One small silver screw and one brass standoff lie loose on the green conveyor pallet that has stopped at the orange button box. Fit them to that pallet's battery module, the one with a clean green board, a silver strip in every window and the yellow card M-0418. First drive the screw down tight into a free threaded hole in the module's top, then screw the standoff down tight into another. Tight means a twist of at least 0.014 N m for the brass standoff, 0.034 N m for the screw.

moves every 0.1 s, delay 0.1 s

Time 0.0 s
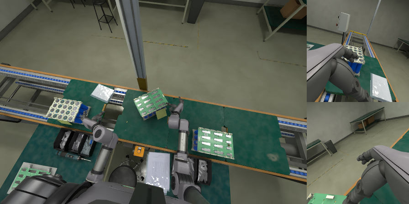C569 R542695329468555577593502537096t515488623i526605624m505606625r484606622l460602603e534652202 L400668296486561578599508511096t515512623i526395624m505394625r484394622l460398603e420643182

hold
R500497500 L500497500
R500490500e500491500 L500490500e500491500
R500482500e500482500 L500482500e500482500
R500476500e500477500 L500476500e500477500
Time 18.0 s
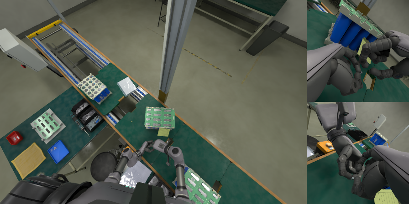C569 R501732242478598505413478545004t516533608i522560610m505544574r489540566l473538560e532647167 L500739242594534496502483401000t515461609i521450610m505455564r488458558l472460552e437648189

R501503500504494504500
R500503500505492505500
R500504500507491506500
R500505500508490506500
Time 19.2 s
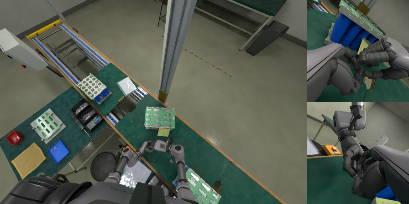C569 R499737243464592514410462521004t516533608i522560610m505544574r489540566l473538560e537651176 L500739242594534496502483401000t515461609i521450610m505455564r488458558l472460552e437648189

hold
Rt500501500i500498500
Rt500505500i500495500
Ri500495500
Ri500494500
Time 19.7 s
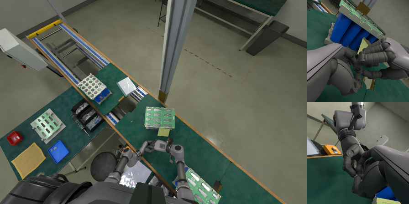C569 R499737243464592513410462521001t516535608i522558610m505544574r489540566l473538560e537651176 L500739242594534496502483401000t515461609i521450610m505455564r488458558l472460552e437648189

Rt500498500i500494499 Li500504498
Ri500493499 Lt501497498i500503498m500500501r500500501l500500501
Rt500501499i500497498 Lm500501502l500501501
Rt500503499i500497497m500500497r500500498l500500498 Lt501496498
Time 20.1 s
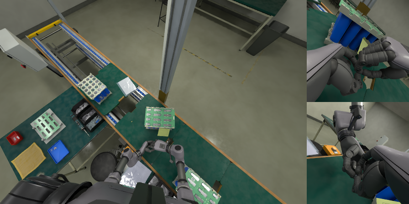C569 R499737243464592513410462521000t516534609i521555611m505544574r489540566l473538560e536651176 L500739242594534496502483401000t515461609i521450610m505455565r488458558l472460553e437648189

Rt500504499i500496497r500500497 Li500504498
Rm500500497r500500497l500500497 Lt501495498
Rm500500497r500500497 Lm500499499l500499499
Rm500500497r500501498l500500498 Li500504497r500500499
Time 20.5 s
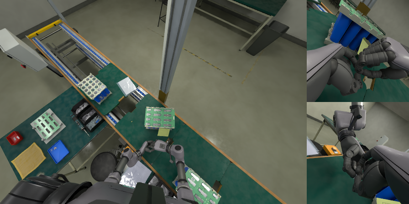C569 R499737243464592513410462521000t515536608i522554610m505544571r489540563l473538557e537651176 L500739242594534496502483401000t515461609i521450610m505456566r488458558l473461553e437648189

Rt501500500i500499500m500500504r500500503l500500503 Li500505497
Rt500501500 Lm500500499
Rt500502499i500499500m500500502r500500502l500500501 Lt502495497
Rm500500497r500501498l500500498
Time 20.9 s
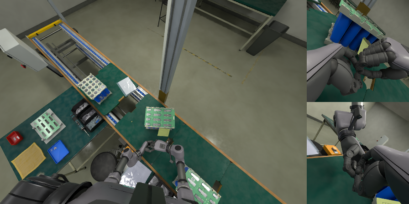C569 R499737243464592513410462521000t515537608i521553609m505543574r489540565l473538559e537651176 L500739242594534496502483401000t515461609i521450610m505455565r488458558l472460552e437648189

Rr500500497
Rt501502499m500500497r500500497l500500498
Rm500500498l500501498
Lt501496498i500503498
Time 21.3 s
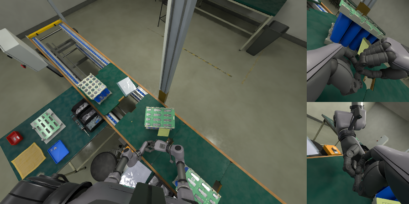C569 R499737243464592513410462521000t515537608i521552609m505543570r489540562l473538556e537651176 L500739242594534496502483401000t515461609i521450610m505455565r488458558l472460552e437648189

Rm500500499 Lt500499499i500501499
Rr500501499 Lt500501500i500499500
hold
Ri500498499 Lt500503500i500496500m500501503r500501502l500501502
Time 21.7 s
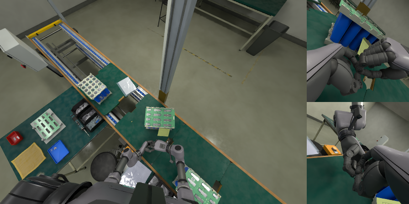C569 R499737243464592513410462521000t516537608i521552609m505544569r488541561l473539555e537651176 L500739242594534496502483401000t515461609i521449610m505455565r488458558l472460552e437648189

R500500500 Lt500504500i500495500r500501503
Lt501506500i501493500m500500503r500501503l500501502
Lt501509500i501492500m500500504r500501504l500501503
Lt501506500m500500505r500501504l500501504
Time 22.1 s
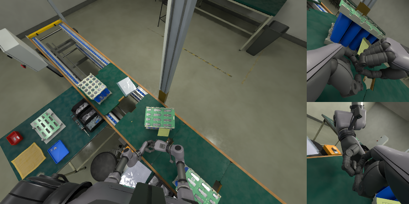C569 R499737243464592513410462521000t516537608i521552609m505544569r488542560l473539555e537651176 L500739242594534496502483401002t515466609i522443610m505456568r489459561l473461555e437648189

Lt500502500m500500505r500500504l500501504
Lt500499500r500500503
Lm500500502
Ll500500501
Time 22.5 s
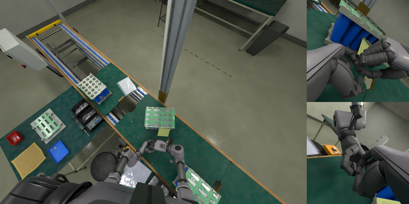C569 R499737243464592513410462521000t516537608i521552609m505544569r488542560l473539555e537651176 L500739242594534496502483401008t515470609i522438610m505456573r489460565l473463559e437648189

R500498500
R501496499
R501493498
R502490498
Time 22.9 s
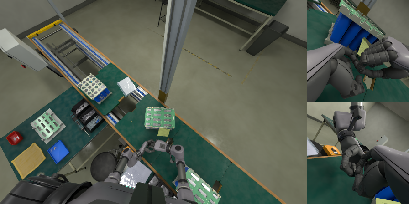C569 R499736242464592513410462521000t516538608i521552609m505544569r488542560l473539555e537650175 L500739242594534496502483401007t515469609i522438610m505456574r489460566l473463560e437648189

R502486498
R503485498
R502490498
hold
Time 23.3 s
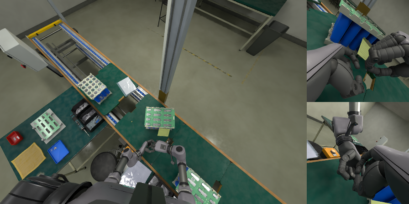C569 R500731241464592513410462521000t516538608i521552609m505544569r488542560l473539555e536649171 L500739242594534496502483401007t515469609i522438610m505456574r489460566l473463560e437648189

hold
hold
R504496508
R509492516499499501500
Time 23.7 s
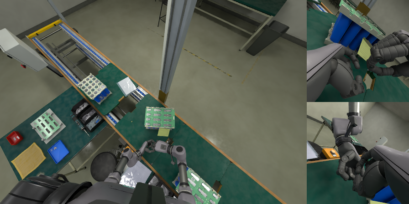C569 R501730241464592513410462521000t516538608i521552609m505544569r488542560l473539555e537649171 L500739242594534496502483401007t515469609i522438610m505456574r489460566l473463560e437648189

R515486525499498501500
R517482529499498500500 L500499501
R519479532499498499500 L496494501503501499500
R519477533498499497500 L492487503508502497500
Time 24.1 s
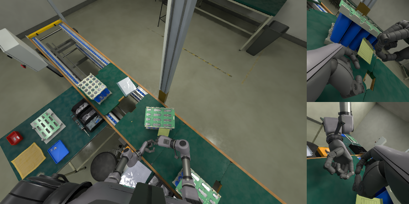C569 R507724252463592511410462519000t516538608i521552609m505544569r488542560l473539555e541651176 L500739242594534496502483401007t515469609i522438610m505456574r489460566l473463560e437648189

R519476533498500495500 L488480506512502496500
R519476532497502494500 L487474509515502495500
R520477532497504492500 L490470512517503495500
R522479532496507491500 L492468515519504495500
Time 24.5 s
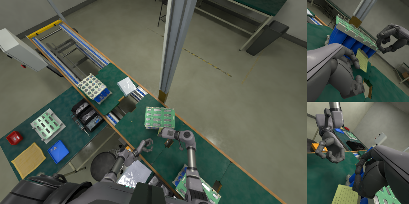C569 R515714265470595508407469521000t516538608i521552609m505544569r488542560l473539555e546653184 L496730245596530498498501400007t515469609i522438610m505456574r489460566l473463560e432648187

R525485532495510490500 L496467517519504495500
R527492529494512491500 L500468519518504496500
R530502527493513493500 L505467522518505497500
R532510522492513495500 L508468525519505498500
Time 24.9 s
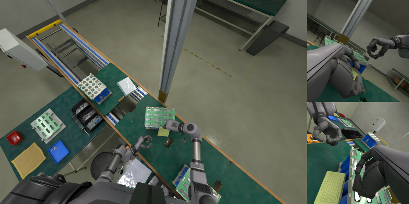C569 R526709277484599504408483536000t516538608i521552609m505544569r488542560l473539555e551653192 L494716252597525500493527404007t515469609i522438610m505456574r489460566l473463560e428647188

R528513516493511498500 L512470528518506499500
R522512510494508499500 L514472533518505501500
R511507505497504500500 L516478537516504503500
R504503501 L516483540515503505500
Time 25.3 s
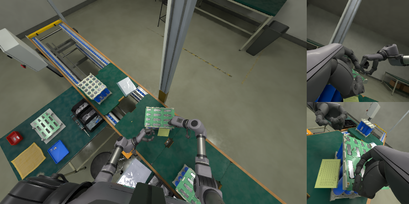C569 R536714283486599496414490550000t516538608i521552609m505544569r488542560l473539555e558652199 L499704264597525499486551415007t515469609i522438610m505456574r489460566l473463560e429649192

L516488542513502506500
L516491545512501506500
L514496545510500506500
L512500545509499507500
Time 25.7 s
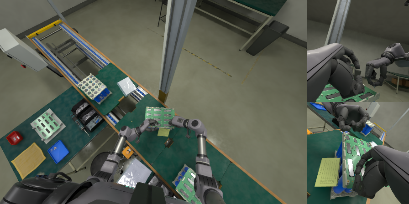C569 R537714283486599496414490550000t516538608i521552609m505544569r488542560l473539555e559652199 L506700282594533501479564426007t515469609i522438610m505456574r489460566l473463560e434652203

L509502544507498507500
L508504543506497507500
L505505536505497505500
L503505527504498504500
